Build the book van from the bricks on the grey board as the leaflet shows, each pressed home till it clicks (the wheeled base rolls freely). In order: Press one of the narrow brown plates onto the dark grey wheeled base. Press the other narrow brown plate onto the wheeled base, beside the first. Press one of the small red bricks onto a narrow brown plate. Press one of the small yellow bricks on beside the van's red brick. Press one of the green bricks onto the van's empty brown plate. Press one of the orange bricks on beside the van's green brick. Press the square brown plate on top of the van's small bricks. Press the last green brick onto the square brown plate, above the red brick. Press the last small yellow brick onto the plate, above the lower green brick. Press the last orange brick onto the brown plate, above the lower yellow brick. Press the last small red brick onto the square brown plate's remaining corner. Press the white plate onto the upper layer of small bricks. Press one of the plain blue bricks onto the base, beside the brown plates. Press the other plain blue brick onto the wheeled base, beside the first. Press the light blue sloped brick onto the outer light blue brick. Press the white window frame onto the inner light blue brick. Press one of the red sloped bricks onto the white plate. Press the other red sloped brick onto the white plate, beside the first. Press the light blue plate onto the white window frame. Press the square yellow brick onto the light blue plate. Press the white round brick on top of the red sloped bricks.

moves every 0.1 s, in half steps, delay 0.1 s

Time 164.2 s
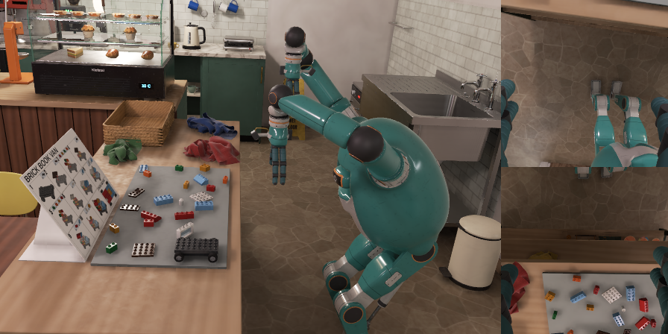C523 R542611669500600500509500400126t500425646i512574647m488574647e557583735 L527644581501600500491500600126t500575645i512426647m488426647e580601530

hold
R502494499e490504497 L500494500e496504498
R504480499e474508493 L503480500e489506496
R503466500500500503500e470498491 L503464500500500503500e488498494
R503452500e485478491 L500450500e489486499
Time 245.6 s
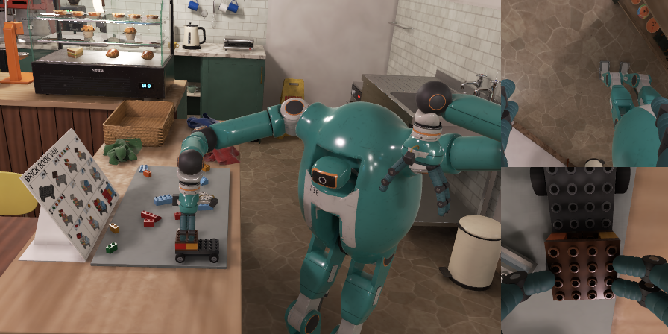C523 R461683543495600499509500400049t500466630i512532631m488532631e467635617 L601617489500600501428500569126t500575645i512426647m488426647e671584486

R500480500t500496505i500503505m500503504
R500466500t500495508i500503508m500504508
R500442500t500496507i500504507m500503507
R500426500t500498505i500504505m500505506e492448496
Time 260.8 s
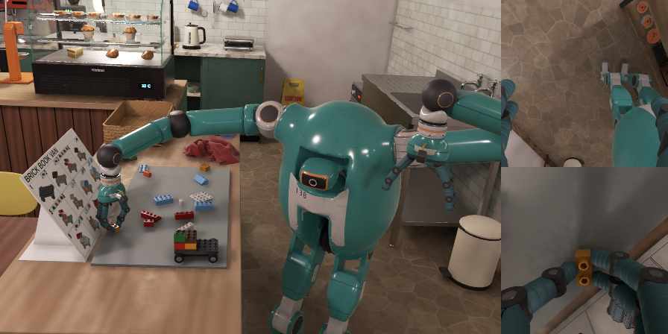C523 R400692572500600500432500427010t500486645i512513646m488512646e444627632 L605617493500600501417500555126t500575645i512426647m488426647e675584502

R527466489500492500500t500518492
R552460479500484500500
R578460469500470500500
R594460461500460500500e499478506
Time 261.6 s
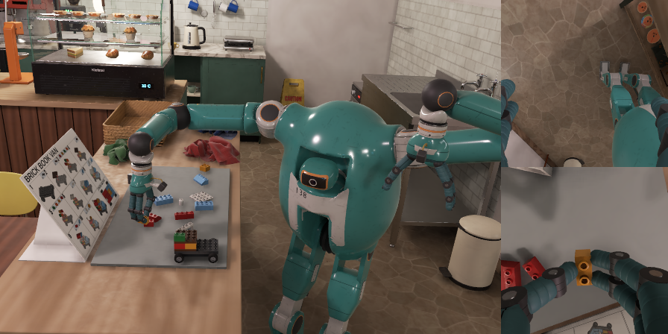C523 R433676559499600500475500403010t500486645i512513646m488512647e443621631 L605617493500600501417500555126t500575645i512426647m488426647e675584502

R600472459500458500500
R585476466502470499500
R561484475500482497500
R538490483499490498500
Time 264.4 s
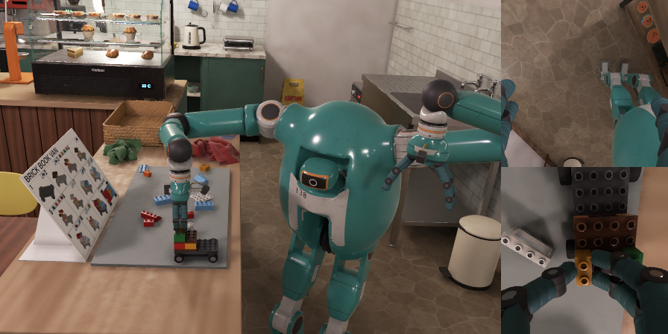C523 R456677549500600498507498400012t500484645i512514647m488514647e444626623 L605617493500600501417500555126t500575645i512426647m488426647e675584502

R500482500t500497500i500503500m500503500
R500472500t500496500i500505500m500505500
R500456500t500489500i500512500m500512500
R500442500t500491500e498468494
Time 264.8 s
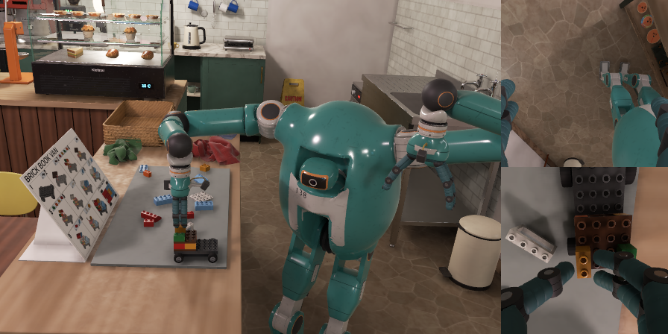C523 R456672549500600498507498400020t500480645i512518647m488518647e443625623 L605617493500600501417500555126t500575645i512426647m488426647e675584503

R500450500
R500470500
R500486500t500499500
hold
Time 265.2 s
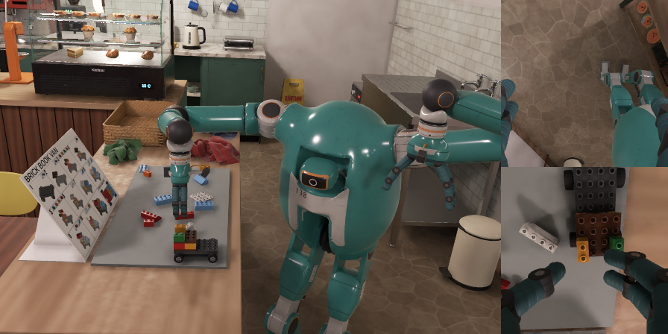C523 R456662549500600497507497400037t500472645i512527647m488527647e443619622 L605617493500600501417500555126t500575645i512426647m488426647e675584503

hold
hold
B497499495
B487498481
B475496463
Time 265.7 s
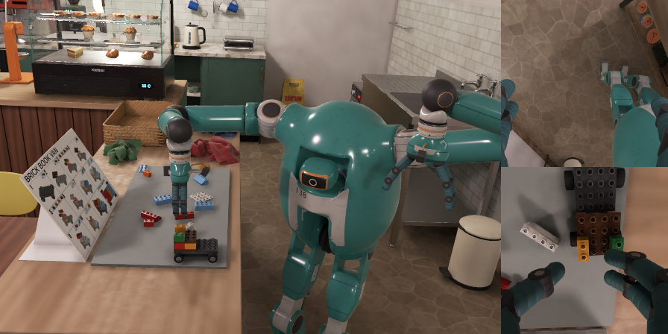C523 R456662549500600498506498400038t500472645i512527647m488527647e443619623 L605617493500600501417500555126t500575645i512426647m488426647e674584503

B467494451
B465493450
B471494458
B483497475
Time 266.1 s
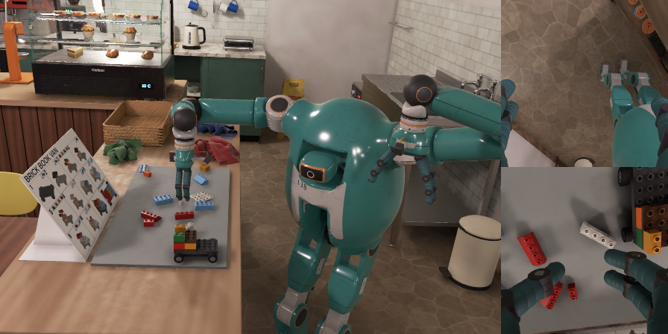C523 R457662583500600497491497400038t500472645i512527647m488527647e456619659 L596617505500600500426500567126t500575645i512426647m488426647e665584503

hold
hold
R496502495
hold
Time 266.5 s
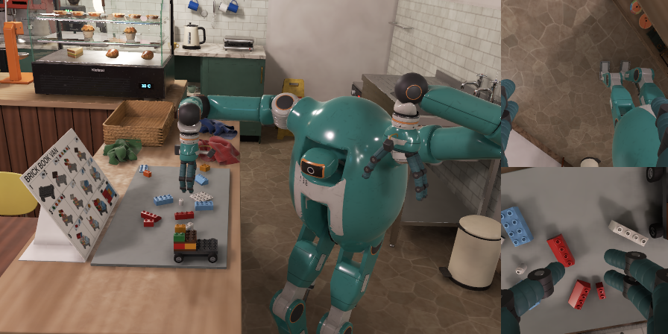C523 R458662587500600497489497401038t500472645i512527647m488527647e458619662 L594617505500600501428500569126t500575645i512426647m488426647e664584503

hold
hold
hold
hold
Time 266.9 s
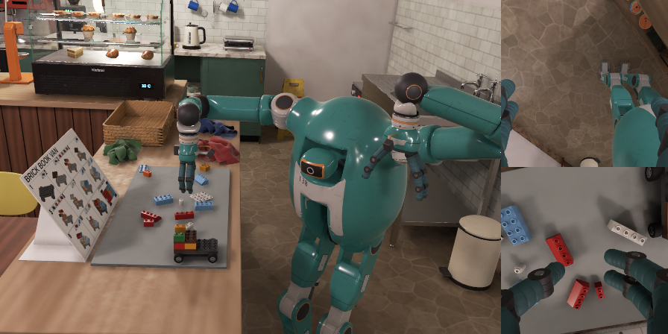C523 R458662587500600497489497401038t500472645i512527647m488527647e458619662 L594617506500600501428500569126t500575645i512426647m488426647e664584503

hold
hold
R491494517500502500500m500499500
R480492536t500507499i500494499m500494499
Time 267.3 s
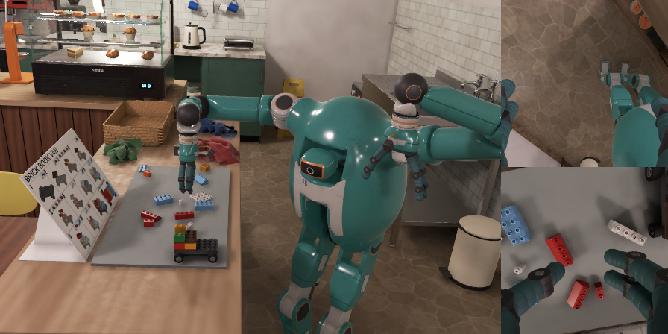C523 R457662588500600497489497401038t500472645i512527647m488527647e458619663 L594617506500600501428500569126t500575645i512426647m488426647e664584503

R467496559500506500500t500503500i500497500m500496500
R457504577500510500500t500507499i500495499m500495499
R448512592500512500500t500515495i500488497m500488497
R444518600502514499500t500503500i500498500m500497500
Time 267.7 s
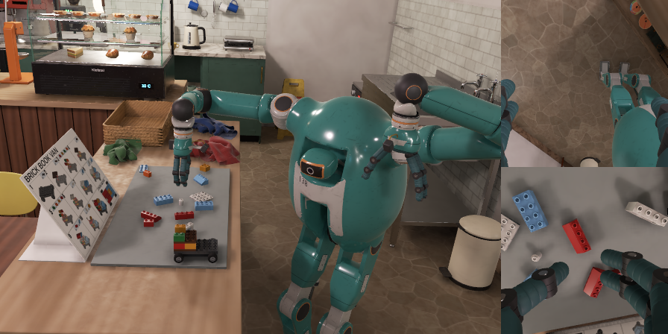C523 R449662602500600497483497401026t500478645i512522646m488521646e462613679 L594617506500600501428500569126t500575645i512426647m488426647e664584503

R442520604502518499500t500495502i500502501m500503501
R442520604503520500500t500492503
R442522604501520502500
R442524604500520500500
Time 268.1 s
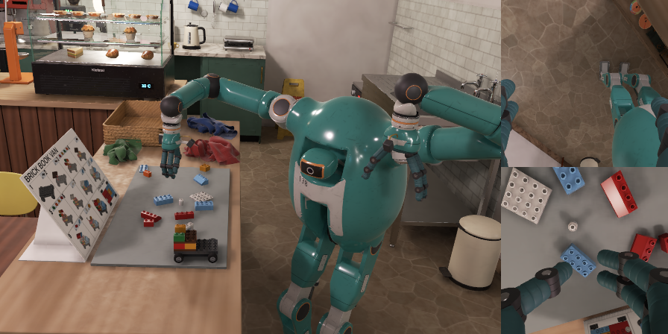C523 R437666625500600499470499405026t500478645i512521646m488521646e472601693 L594617506500600501428500569126t500575645i512426647m488426647e664584503

R443524603502520499500
R443524603503520500500
R442524604503520500500
R442526604501520502500
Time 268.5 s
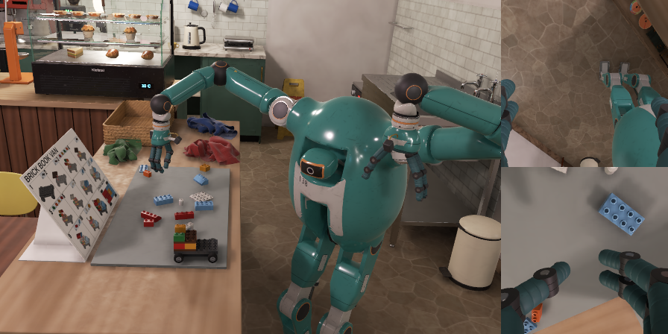C523 R425671645500600499458499409027t500477646i512522646m488522646e476594697 L594617506500600501428500569126t500575645i512426647m488426647e664584503

R442526601501518502500
R444526600503514500500
R451524590502510499500
R460520575500508500500
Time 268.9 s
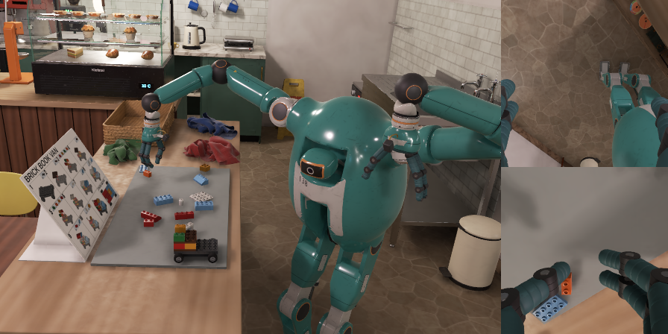C523 R413676668500600500446500416028t500477646i512522646m488522646e477594698 L594617506500600501428500569126t500575645i512426647m488426647e664584503

R470514552501506502500
R480510533
R490504516
hold
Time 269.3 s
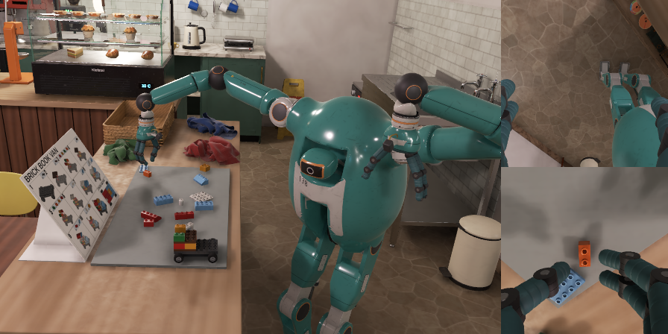C523 R405680681500600500442500418028t500477646i512522646m488522646e475600698 L594617506500600501428500569126t500575645i512426647m488426647e664584503

hold
hold
R499524496500502500500
R499548493500504500500
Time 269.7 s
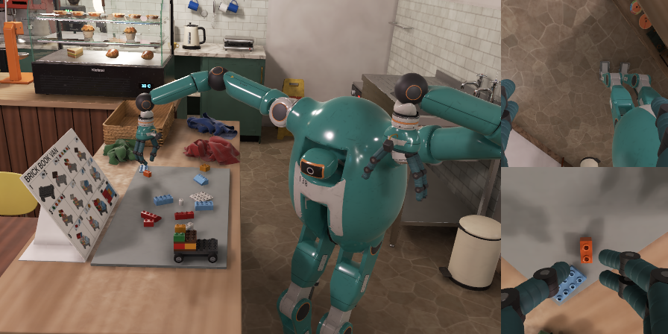C523 R405680681500600500442500419028t500477646i512522646m488522646e474601698 L594617506500600501428500569126t500575645i512426647m488426647e664584503

R501552494
R499540498
R500526500
R502516499
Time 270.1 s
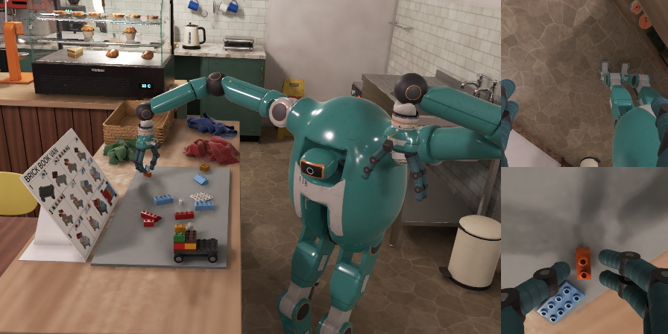C523 R405690680500600500441500419028t500477646i512522646m488522646e473607697 L594617506500600501428500569126t500575645i512426647m488426647e664584503

R500508500
hold
hold
hold
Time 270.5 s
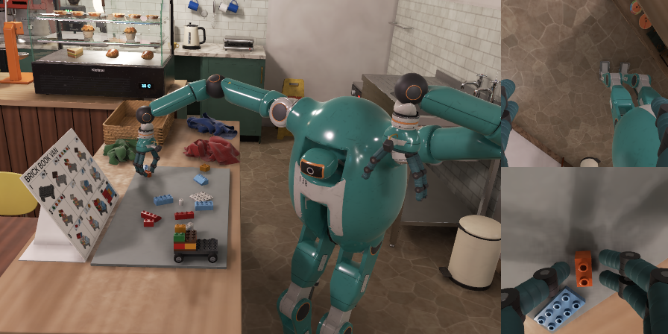C523 R405692680500600500441500419028t500477646i512522646m488522646e473608697 L594617506500600501428500569126t500575645i512426647m488426647e664584503

Rt500505500i500496500m500496500
hold
Rt500505500i500496500m500496500
Rt500505500i500496500m500496500
Rt500505500i500496500m500496500
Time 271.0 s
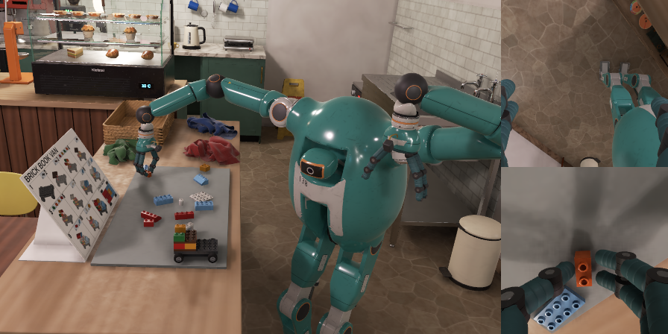C523 R405692680500600500441500419017t500483646i512517646m488517646e473608697 L594617506500600501428500569126t500575645i512426647m488426647e664584503

Rt500505500i500496500m500496500
Rt500501500i500496500m500495500
Rt500504498i500498499m500497499
Rt500512495i500493497m500493497
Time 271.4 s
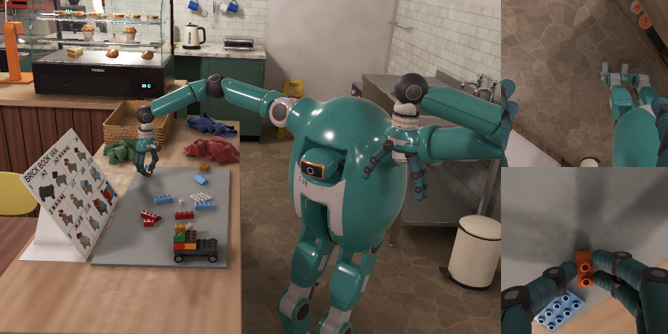C523 R405692680500600500441500419013t500485646i512515647m488515647e473608697 L594617506500600501428500569126t500575645i512426647m488426647e664584503

Rt500519491i500488495m500488495
R502494499t500519490i500487494m500487494
R502484496t500519491i500486494m500486494
R508476481500498500500
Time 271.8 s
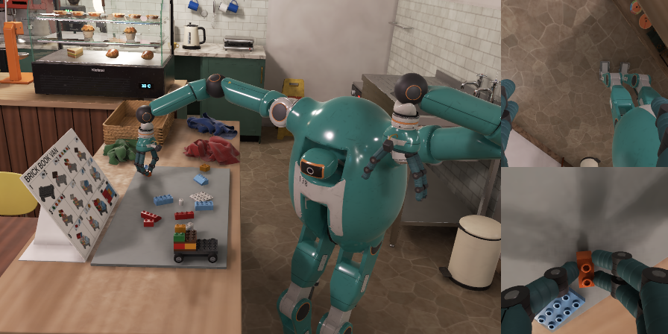C523 R405690680500600500441500419010t500487645i512514646m488515646e473606697 L594617506500600501428500569126t500575645i512426647m488426647e664584503

R518472458500496500500
R529470434500494500500
R537470415500492500500
R543472400500490500500
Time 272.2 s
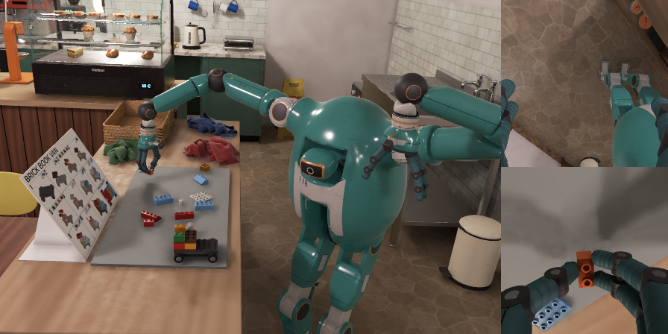C523 R411684666500600500445500417010t500487645i512514646m488515646e474601697 L594617506500600501428500569126t500575645i512426647m488426647e664584503

R547472392499488498500
R548474389499486498500e486508486
R546476387499484498500e480518480
R546476387499482498500
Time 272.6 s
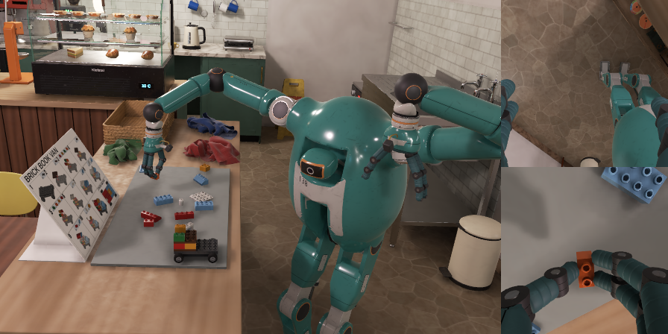C523 R422678642500600500454500411010t500487645i512514646m488515646e472602694 L594617506500600501428500569126t500575645i512426647m488426647e664584503

R549476388500482500500
R549478388500480500500
R546478387500480500500
R546480387499480498500
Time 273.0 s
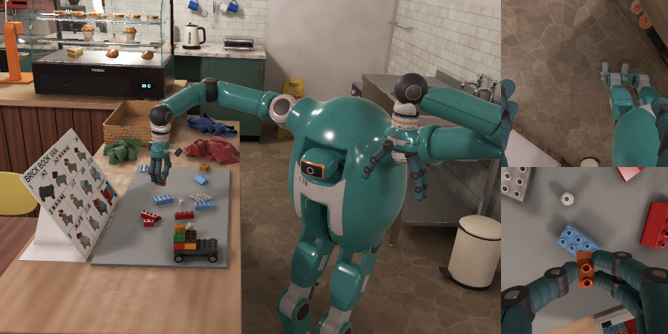C523 R432673617500600500467500406010t500487645i512514646m488515646e465612684 L594617506500600501428500569126t500575645i512426647m488426647e664584503

R549482388499480498500
R549484388500480500500
R548482386500480500500
R546484387498480501500
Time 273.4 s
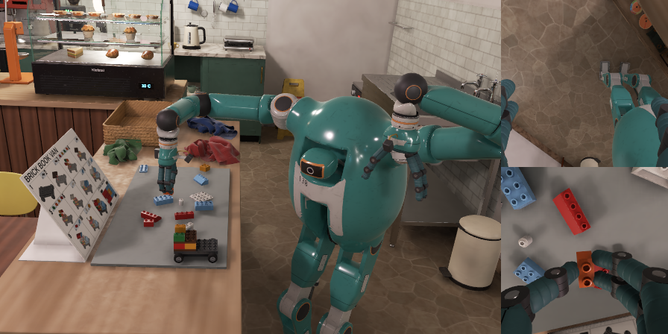C523 R443669592500600500482500402010t500487645i512514646m488515646e458620664 L594617506500600501428500569126t500575645i512426647m488426647e664584503

R548486389498482501500
R549488388500484500500e496506391
R548488386500484500500
R548490386500484500500
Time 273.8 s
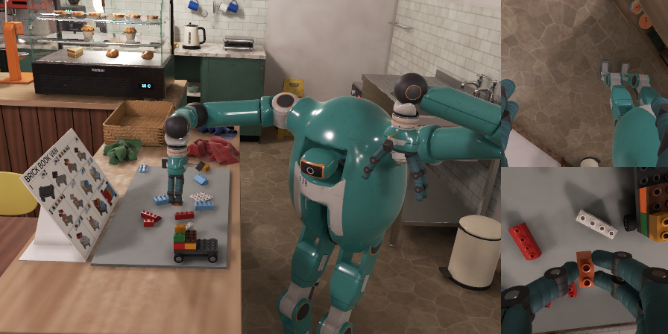C523 R453666567500600500495500400010t500487645i512514646m488514646e457623639 L594617506500600501428500569126t500575645i512426647m488426647e664584503

R548494386498486501500
R545498396498490501500
R539504411498492501500
R528510432497494500500
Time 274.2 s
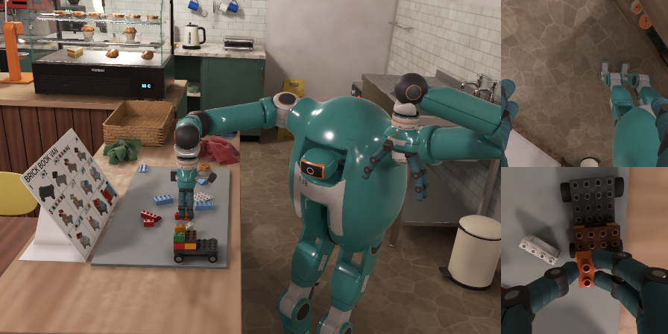C523 R462666546500600501503501400010t500487645i512514646m488515646e462623621 L594617505500600501428500569126t500575645i512426647m488426647e664584503

R517516456497496500500
R508516478500498500500
hold
hold
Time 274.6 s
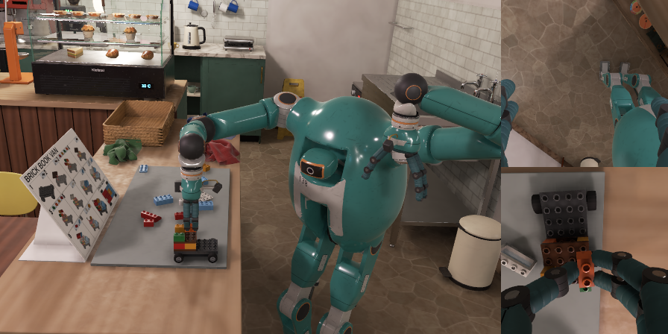C523 R466669537500600500506500400010t500487645i512514646m488514646e466624610 L594617506500600501428500569126t500575645i512426647m488426647e664584503

hold
R501518504489500499500
R501532507480498498500
R499532508486500498500
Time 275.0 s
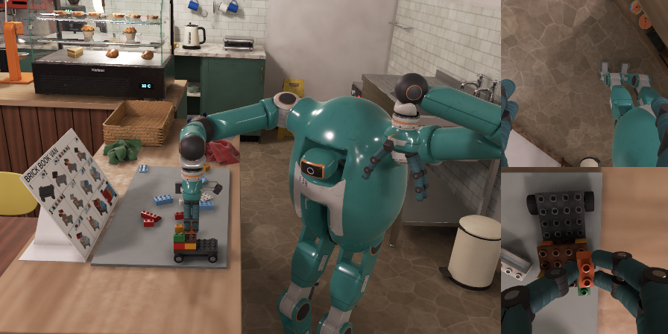C523 R466672538501600493506493400010t500487645i512514646m488515646e464627615 L594617505500600501428500569126t500575645i512426647m488426647e664584503

R500522503494500499500
R500514500
R499508498
R499506498
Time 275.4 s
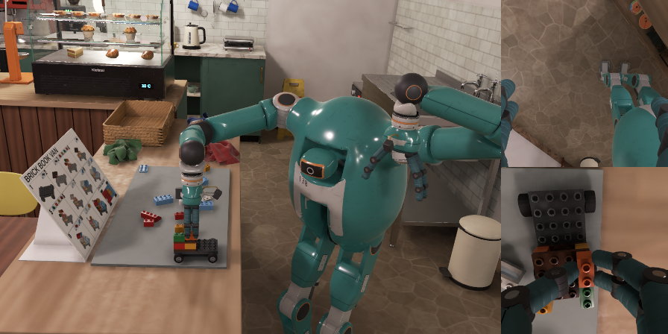C523 R466676538501600490506490401010t500487645i512514646m488514646e464630617 L594617505500600501428500569126t500575645i512426647m488426647e664584503

R498508501
R500510503
R501516502t500517492i500485494m500485494
R498518501
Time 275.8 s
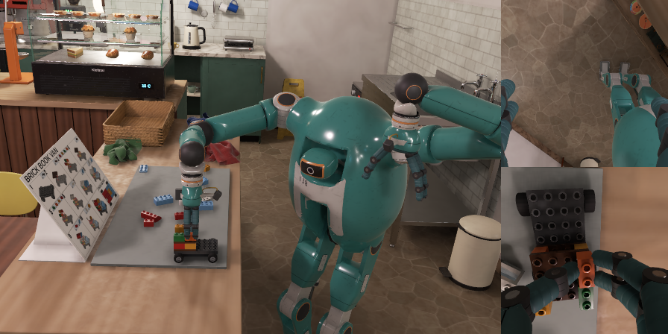C523 R466676538500599490506490401010t500488645i512515646m488515646e464630617 L594617506500600501428500569126t500575645i512426647m488426647e664584503

R498520501
R500520503
hold
hold
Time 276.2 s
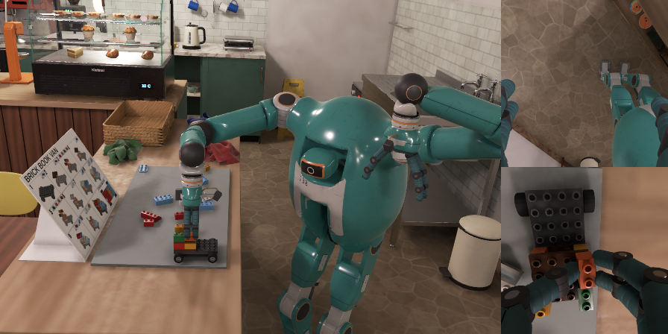C523 R466677538500599490506490401010t500489644i512515646m488515646e464630617 L594617506500600501428500569126t500575645i512426647m488426647e664584503

R500510503
R500500503
R498496501
R498492501t500517492i500485495m500485495
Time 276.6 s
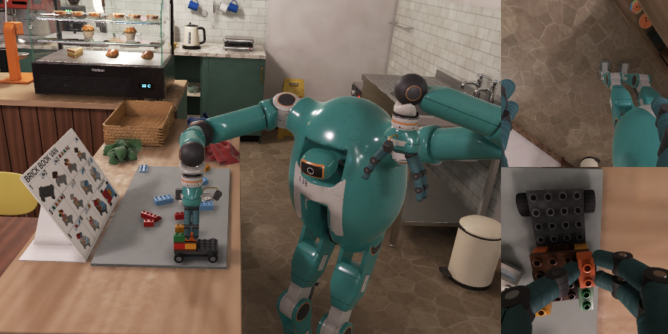C523 R466676538501600490506490401010t500488644i512515646m488515646e464630617 L594617505500600501428500569126t500575645i512426647m488426647e664584502

R502488503
R506488501
hold
hold
